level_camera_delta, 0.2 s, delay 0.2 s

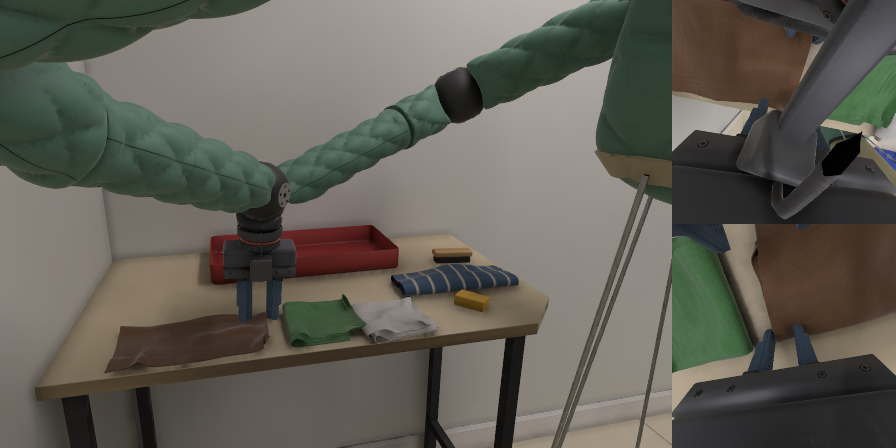R -145 403 804, -4 100 -9, -97 -6 -22, 27. L -129 355 707, -7 100 6, 98 6 21, 42. Base. Camera 417, 0 28 96, 100 0 0

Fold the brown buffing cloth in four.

R502502501499501503487 L500500500500500500501 B500500500
